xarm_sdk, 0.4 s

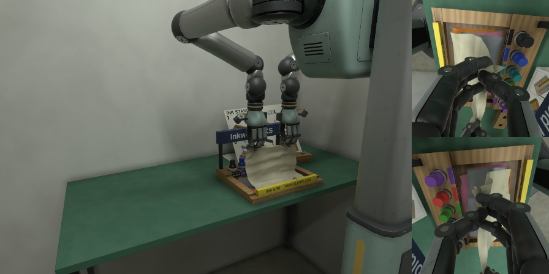R 384 -101 167, 2 0 -100, -100 0 -2, 0, tips 0 2 141, 23 3 144, 0 15 148, -23 4 144. L 377 73 180, 3 0 -100, 100 -1 3, 0, tips 0 7 145, 23 5 144, 0 -10 149, -23 1 144. Base. Camera -445 653 490, 88 -40 -26, -42 -91 -3
right.set_servo_cartesian([384.1, -100.7, 167.1, -179.1, 0.0, -89.9])
right.set_gripper_position(0)
right.move_thumb(0.0, 1.7, 140.8)
right.move_index(23.0, 2.6, 143.6)
right.move_middle(0.0, 14.8, 147.8)
right.move_ring(-23.0, 3.5, 143.6)
left.set_servo_cartesian([377.2, 72.6, 180.0, 178.4, 0.0, 89.5])
left.set_gripper_position(0)
left.move_thumb(0.0, 6.8, 144.6)
left.move_index(23.0, 4.9, 143.6)
left.move_middle(0.0, -9.8, 148.7)
left.move_ring(-23.0, 1.4, 144.1)
base.move(0.0, 0.0, 0.0)

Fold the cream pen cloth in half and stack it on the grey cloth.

right.set_servo_cartesian([401.6, -100.0, 147.6, -177.6, 0.4, -89.9])
right.move_thumb(0.0, 7.3, 137.8)
right.move_index(23.0, 3.5, 143.7)
right.move_middle(0.0, 3.0, 143.3)
right.move_ring(-23.0, 3.0, 143.4)
left.set_servo_cartesian([395.1, 72.3, 161.7, 177.3, 0.0, 89.5])
left.move_thumb(0.0, -7.7, 136.7)
left.move_index(23.0, 5.8, 142.6)
left.move_middle(0.0, 5.8, 142.3)
left.move_ring(-23.0, 3.8, 142.9)
base.move(0.0, 0.1, 0.0)
